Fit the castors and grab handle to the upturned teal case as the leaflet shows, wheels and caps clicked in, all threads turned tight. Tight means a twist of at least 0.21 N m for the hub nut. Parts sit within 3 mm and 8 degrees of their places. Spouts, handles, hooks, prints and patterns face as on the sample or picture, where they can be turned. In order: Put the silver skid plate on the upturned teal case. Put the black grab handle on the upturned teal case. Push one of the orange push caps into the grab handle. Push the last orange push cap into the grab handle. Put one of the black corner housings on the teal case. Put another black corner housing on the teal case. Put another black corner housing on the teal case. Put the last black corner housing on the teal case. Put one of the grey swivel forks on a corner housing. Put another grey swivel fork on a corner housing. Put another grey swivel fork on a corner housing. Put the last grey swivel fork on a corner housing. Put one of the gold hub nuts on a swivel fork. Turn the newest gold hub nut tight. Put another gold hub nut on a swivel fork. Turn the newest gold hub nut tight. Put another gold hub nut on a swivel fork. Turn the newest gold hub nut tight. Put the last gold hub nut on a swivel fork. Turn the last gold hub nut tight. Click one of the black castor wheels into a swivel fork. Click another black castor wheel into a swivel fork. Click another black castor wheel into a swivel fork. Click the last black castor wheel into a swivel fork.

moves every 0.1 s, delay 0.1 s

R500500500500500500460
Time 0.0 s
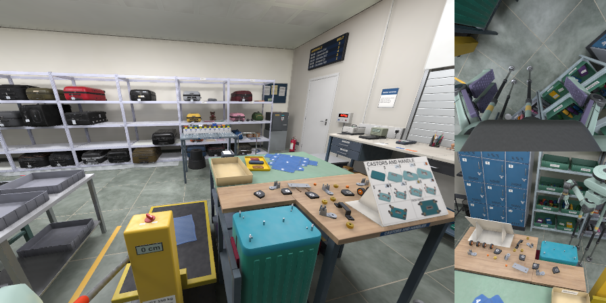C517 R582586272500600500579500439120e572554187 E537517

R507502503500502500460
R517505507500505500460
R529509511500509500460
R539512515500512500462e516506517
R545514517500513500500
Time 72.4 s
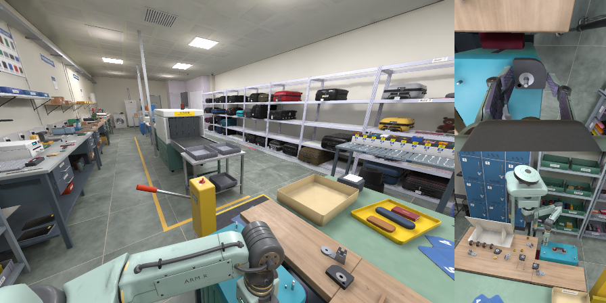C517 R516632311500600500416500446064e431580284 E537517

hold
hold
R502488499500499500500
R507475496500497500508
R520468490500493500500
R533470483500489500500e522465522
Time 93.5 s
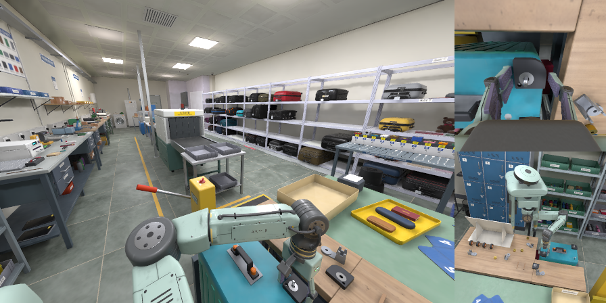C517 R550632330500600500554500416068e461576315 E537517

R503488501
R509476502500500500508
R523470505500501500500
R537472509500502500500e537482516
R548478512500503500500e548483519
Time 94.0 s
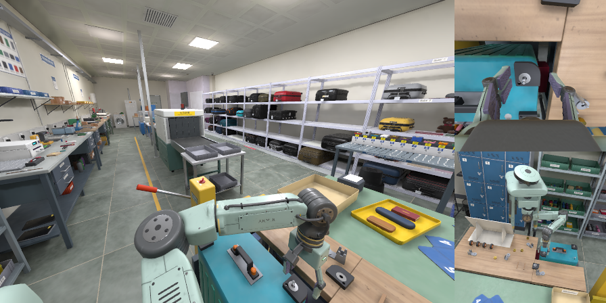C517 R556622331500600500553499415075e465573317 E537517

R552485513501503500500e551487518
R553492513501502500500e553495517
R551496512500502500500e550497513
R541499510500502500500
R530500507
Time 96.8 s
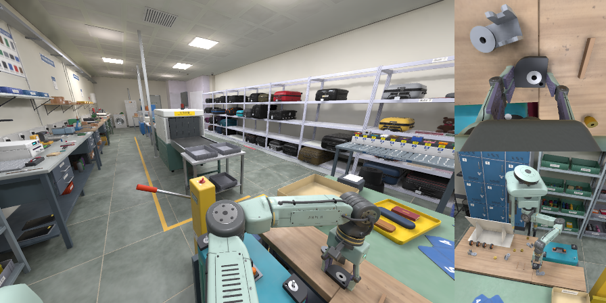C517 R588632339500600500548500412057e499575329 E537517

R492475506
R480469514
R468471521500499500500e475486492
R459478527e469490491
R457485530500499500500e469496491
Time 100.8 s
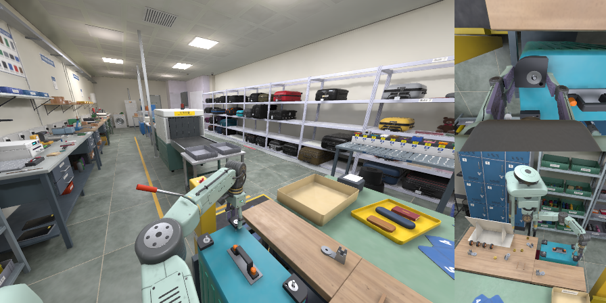C517 R509627394500600499553499415057e464579318 E537517

R500512500e498504500
R500511500e499502500
R500506500
hold
R500500500
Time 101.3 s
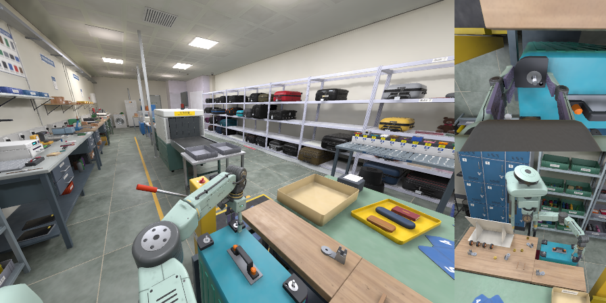C517 R509631394500600500553500415057e462581317 E537517

hold
hold
hold
R500500500500500500511
hold
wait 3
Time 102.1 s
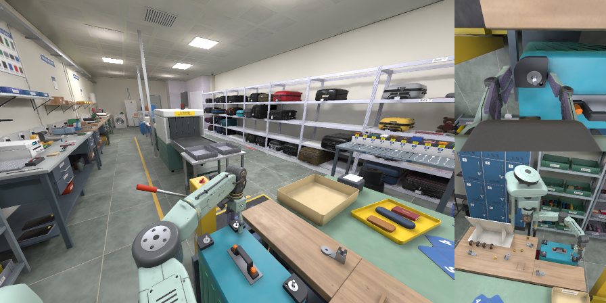C517 R509631394500600500553500415068e462581317 E537517

hold
R503487499500501500500
R508474497500504500486
R521467493500510500500
R533470488500515500500e514484506
R541478485500518501500e516487507
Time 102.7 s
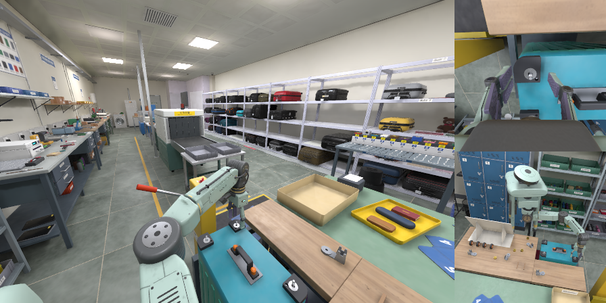C517 R513623392500600501548500412065e464577318 E537517

R543485485500519500500e517491508
R543493484499520500500e517496508
R543497484499520500500e518498508
R543499484500520500500e518499508
R543500485500519500500e521499509
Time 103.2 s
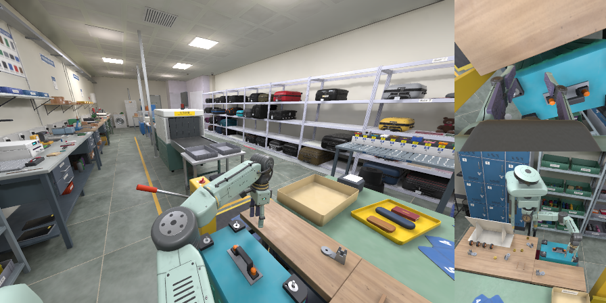C517 R535616384500600500515500401054e472573321 E537517

R543500485500519499500e521500509
R542500485500519499500e521501508
R543500484500520500500e525502509
R542500485500519500500e526501508
R544500484500520500500e529500508
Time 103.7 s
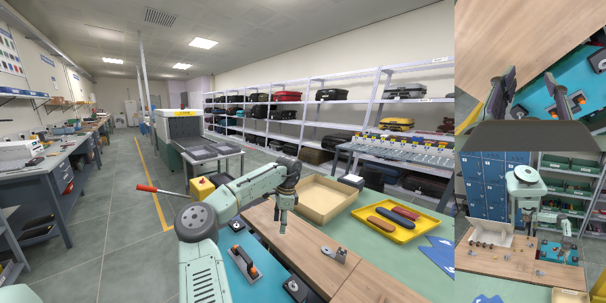C517 R556616376500600500481500402054e484573325 E537517

R543500485500520500500e530500507
R543500484500520500500e530501506
R542501485500519499500e530501505
R543501484500519499500e531501504
R540500486500518500500e533500503
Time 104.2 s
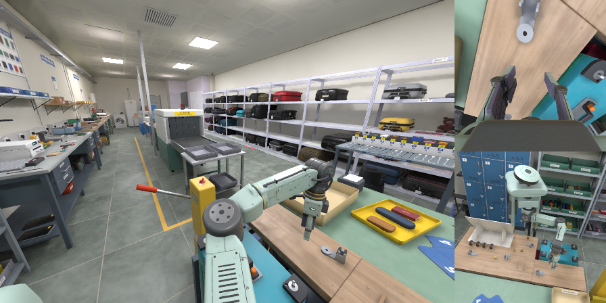C517 R579616368500600500448500415054e499573329 E537517

R534500488500515500500e529501502
R523500492500510500500e519500500
R513500495500506499500
R505500498
hold
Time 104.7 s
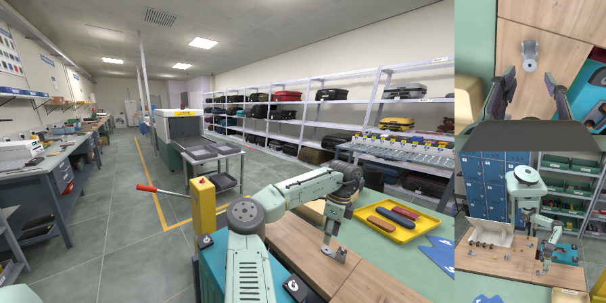C517 R593616362500600500430500429054e512573329 E537517

R500500500500500500500
hold
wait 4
R500510500
R501521500500499500500
R500528500
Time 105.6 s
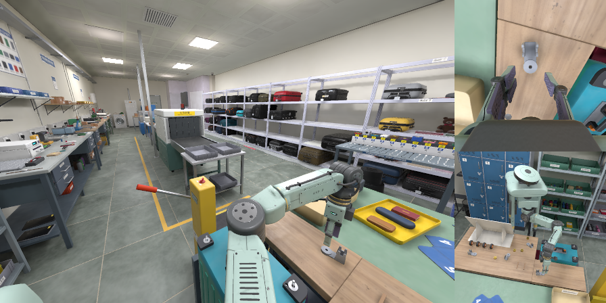C517 R594619362500600500429500429054e512574329 E537517

R500527499500499500500
R500523499e498509502
R500518500500499500468
R500511500
R500506500
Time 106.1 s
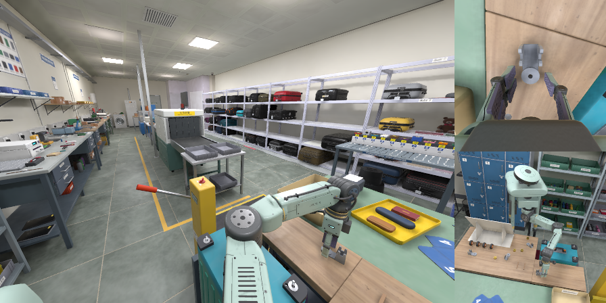C517 R594631362500600500431500428054e510580330 E537517

hold
hold
hold
hold
hold
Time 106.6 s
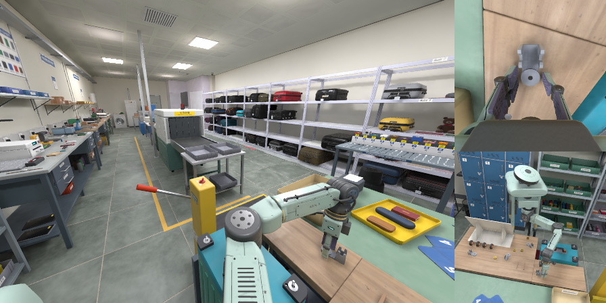C517 R594631362500600500431500428046e510581331 E537517

hold
hold
R498489499
R495477496500501500500
R485468490500503500500
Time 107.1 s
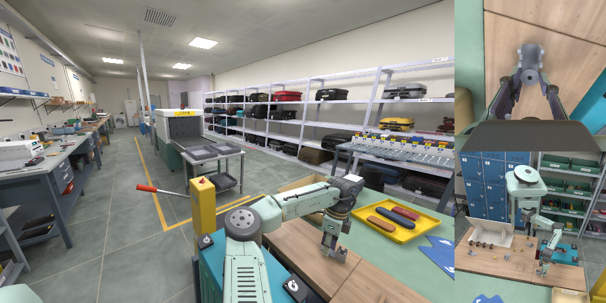C517 R593629362500600500431500428033e510581330 E537517

R475469482500504500500e473483496
R466476477500505500500e462486494
R461484473499506500500e458493493
R459492472499506500500e454490489
R458496471499506501500e454484485
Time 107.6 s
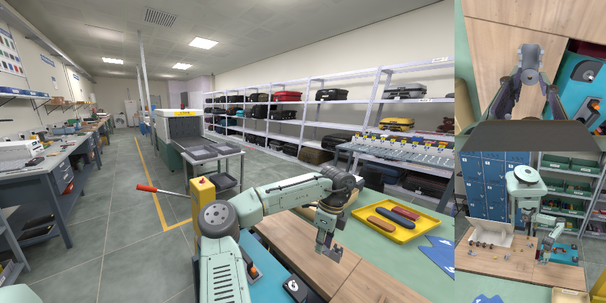C517 R578616351501600501425501434033e495574328 E537517

R456499470499507501500e454489483
R457500470499507500500e455498483
R458503471498507500500e456504482
R460505472498506501500
R470508479499504501500
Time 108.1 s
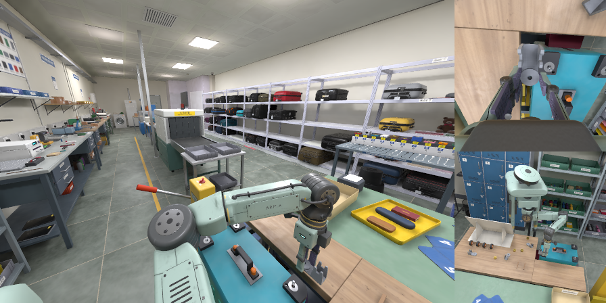C517 R557617337501600501417501444033e471571320 E537517

R481509486499503501500
R490507493
R495504496
R498501499500500500500
hold
